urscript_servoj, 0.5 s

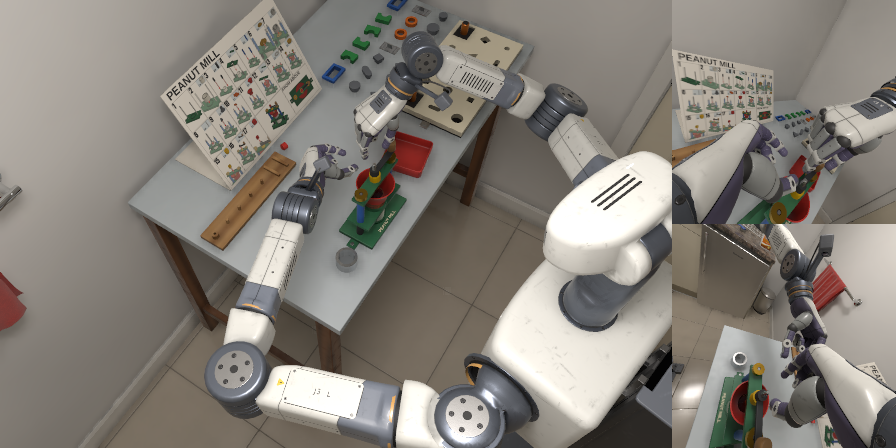R joints 70 40 -50 91 93 -85 -29, 566 -143 267, 0 1 -100, 25 97 1, 20, tips 15 24 124, 15 75 128, 6 43 74, -10 40 66, -22 39 59. L joints 81 33 -87 95 85 -22 68, 592 -78 264, -20 -84 -50, -97 24 -1, 17, tips 15 -25 124, 15 -70 125, 6 -44 75, -10 -40 66, -21 -39 60. Torso joints 741. Base. Camera 48 480 1268, 38 -36 -85, -72 -70 -2
servoj([1.2265, 0.6907, -0.8670, 1.5966, 1.6302, -1.4774, -0.5056]) # right
rq_move(202) # right
set_thumb([0.015, 0.024, 0.124]) # right
set_index([0.015, 0.075, 0.128]) # right
set_middle([0.006, 0.043, 0.074]) # right
set_ring([-0.010, 0.040, 0.066]) # right
set_little([-0.022, 0.039, 0.059]) # right
servoj([1.4145, 0.5711, -1.5185, 1.6523, 1.4786, -0.3788, 1.1833]) # left
rq_move(209) # left
set_thumb([0.015, -0.025, 0.124]) # left
set_index([0.015, -0.070, 0.125]) # left
set_middle([0.006, -0.044, 0.075]) # left
set_ring([-0.010, -0.040, 0.066]) # left
set_little([-0.021, -0.039, 0.060]) # left
set_torso([0.741])
set_base([0.000, 0.000, 0.0000])

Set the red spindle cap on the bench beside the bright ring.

rq_move(201) # right
set_little([-0.021, 0.039, 0.059]) # right
servoj([1.6059, 0.5164, -1.5305, 1.4949, 1.5709, -0.7059, 0.9486]) # left
set_little([-0.021, -0.040, 0.060]) # left
set_base([0.000, 0.000, 0.0001])
